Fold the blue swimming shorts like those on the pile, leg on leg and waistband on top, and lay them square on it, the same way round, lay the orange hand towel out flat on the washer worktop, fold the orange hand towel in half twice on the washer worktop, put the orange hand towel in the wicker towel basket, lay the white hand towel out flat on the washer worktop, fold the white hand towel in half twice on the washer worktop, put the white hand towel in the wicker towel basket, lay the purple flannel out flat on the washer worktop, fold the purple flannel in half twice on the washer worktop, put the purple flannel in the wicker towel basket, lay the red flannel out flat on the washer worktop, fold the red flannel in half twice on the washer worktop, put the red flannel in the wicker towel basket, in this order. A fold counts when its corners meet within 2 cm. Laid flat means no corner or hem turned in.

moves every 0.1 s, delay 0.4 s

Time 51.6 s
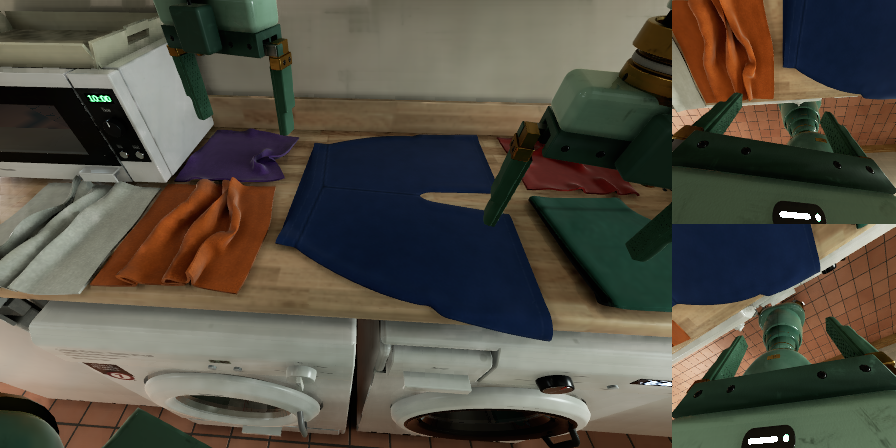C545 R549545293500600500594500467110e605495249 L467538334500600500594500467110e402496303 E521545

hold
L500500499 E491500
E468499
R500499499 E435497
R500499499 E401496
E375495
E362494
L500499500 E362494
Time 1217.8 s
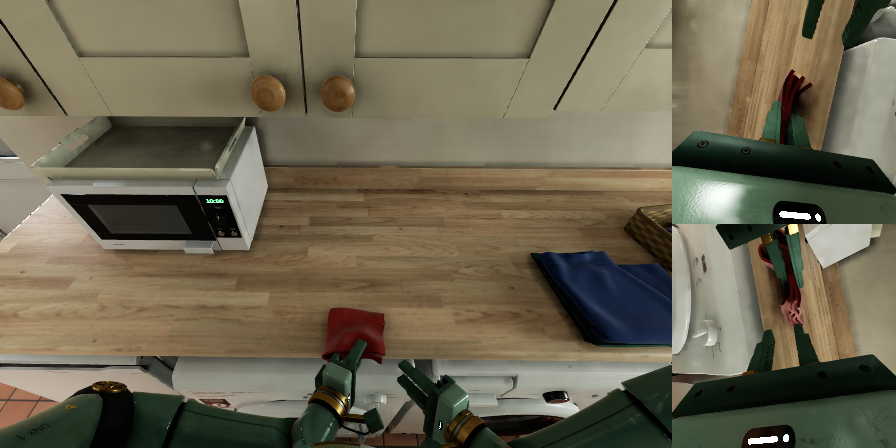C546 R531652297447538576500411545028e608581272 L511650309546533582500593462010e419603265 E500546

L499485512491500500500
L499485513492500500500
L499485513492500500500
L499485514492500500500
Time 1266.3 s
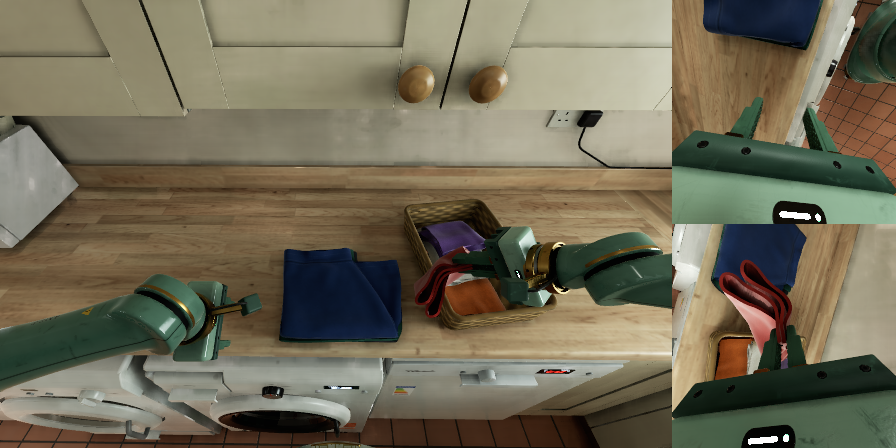C546 R551600326451568555455427551010e632536257 L445624306499593537502537407057e377576262 E500546

B500479500
B500483500
B500486500
B499489500
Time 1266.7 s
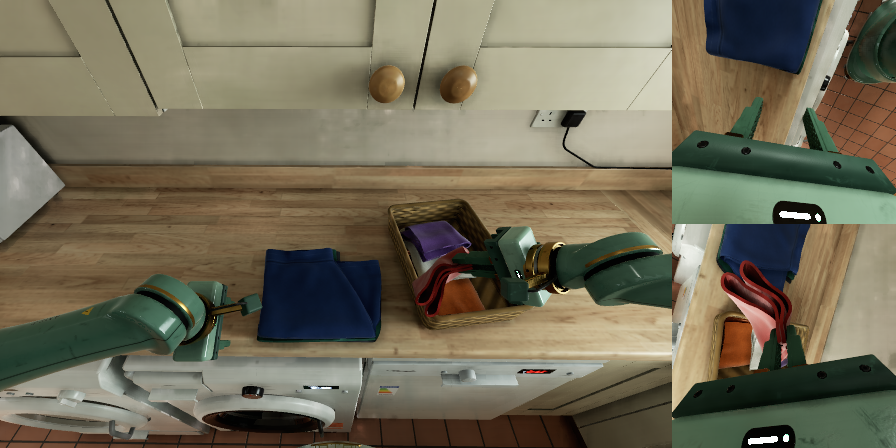C546 R551600326451568555455427551010e632536257 L445624306499593537502537407057e378576261 E500546

B500492500
hold
hold
hold
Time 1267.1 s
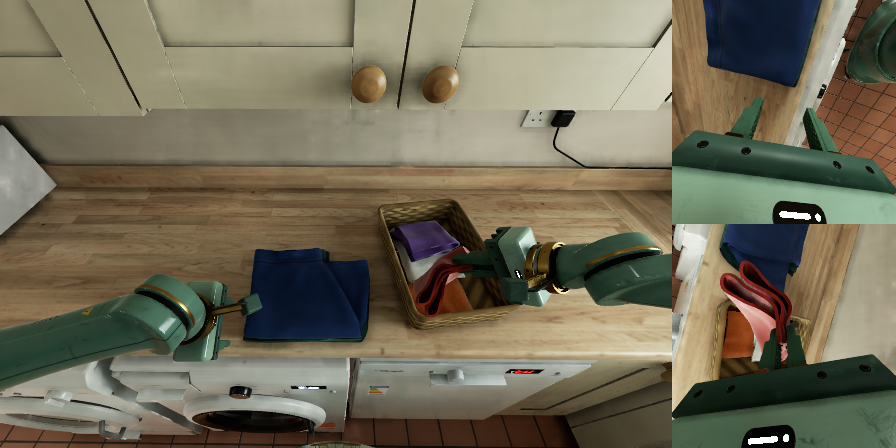C546 R551600326451568555455427551010e632536256 L445624306499593537502537407057e378576261 E500546

hold
hold
hold
hold
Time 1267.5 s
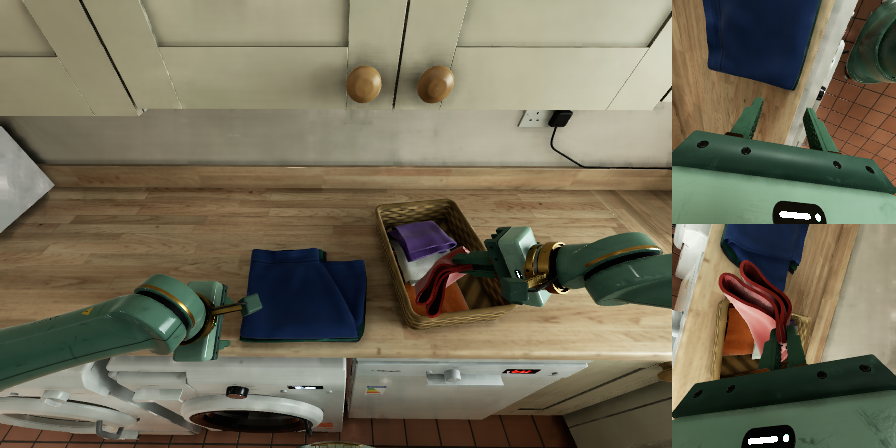C546 R551600325451568555455427551010e632536256 L445624306499593537502537407057e378576261 E500546

hold
hold
hold
hold
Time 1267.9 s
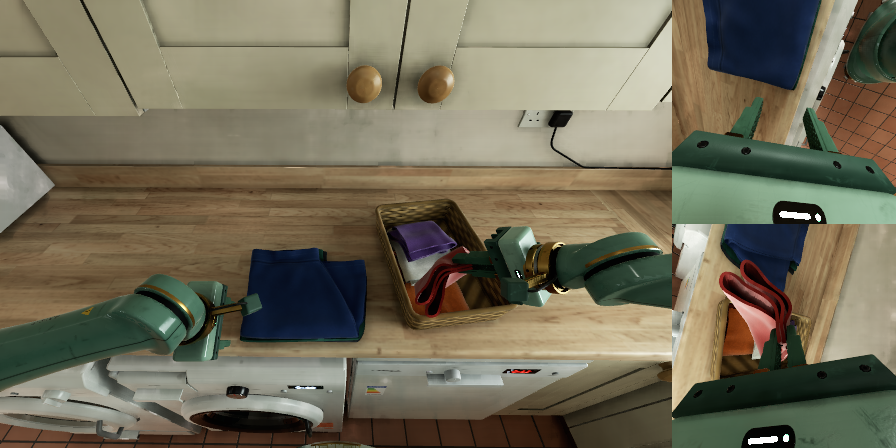C546 R551600326451568555455427551010e632536256 L445624306499593537502537407057e378576261 E500546

hold
hold
hold
hold
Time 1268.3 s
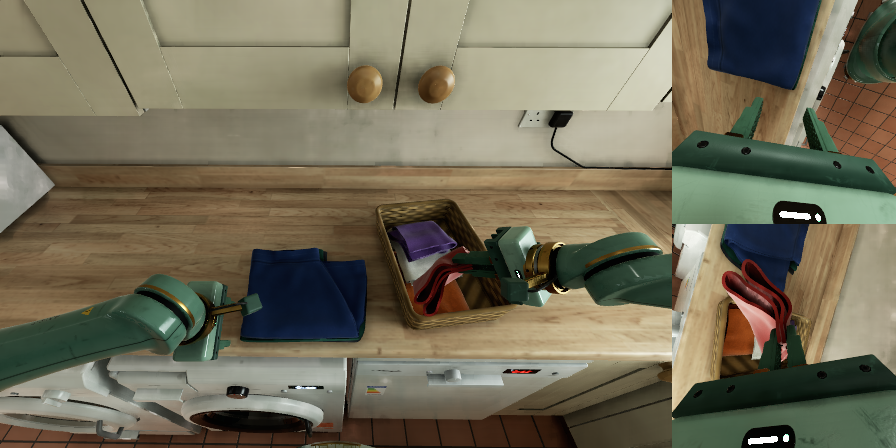C546 R551600326451568555455427551010e632536256 L445624306499593537502537407057e378576261 E500546

hold
hold
hold
hold
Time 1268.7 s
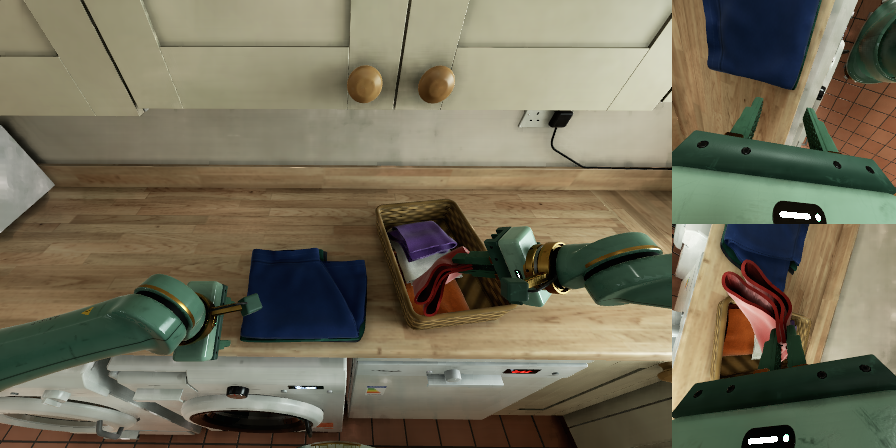C546 R551600326451568555455427551010e632536256 L445624306499593537502537407057e378576261 E500546

hold
hold
R500500505501499498500
R501500511503498497500
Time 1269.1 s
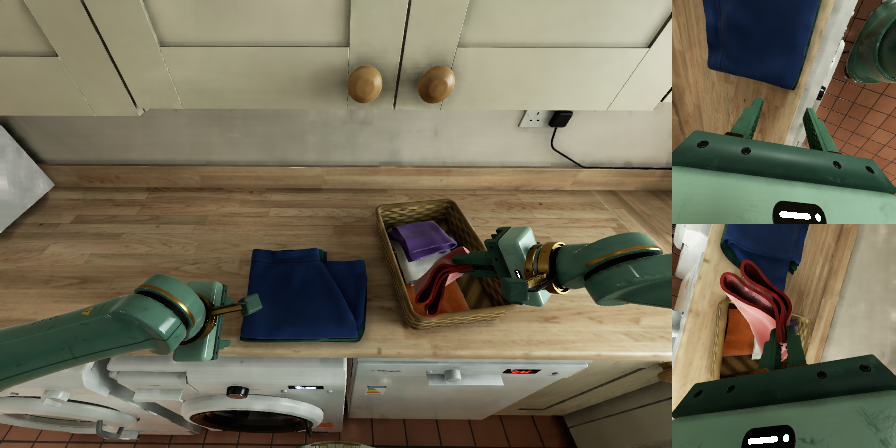C546 R551600326451568555455427551010e632536256 L445624306499593537502537407057e378576261 E500546

R502501517504498497500
R502502520505498496500
R501503521505498495500
R500504520506497495500
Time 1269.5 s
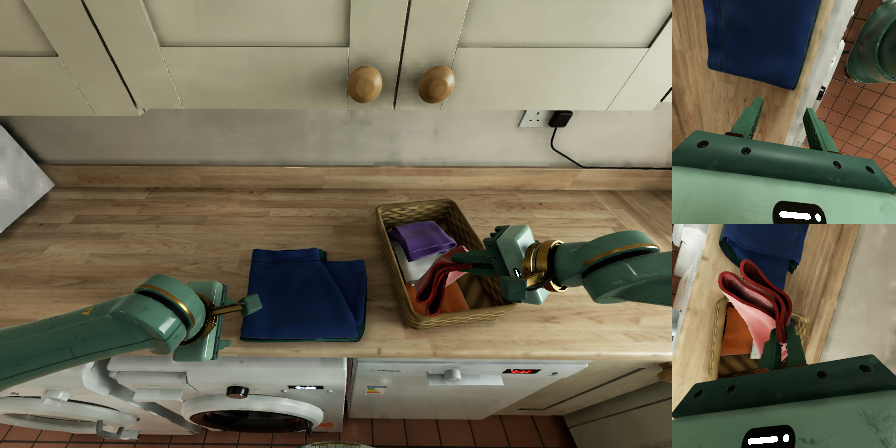C546 R551600328452568555453427549010e632536258 L445624306499593537502537407057e378576261 E500546

R500504520506497495500
R500504519506498495500
R499504519505498497500
R499505519504499498500
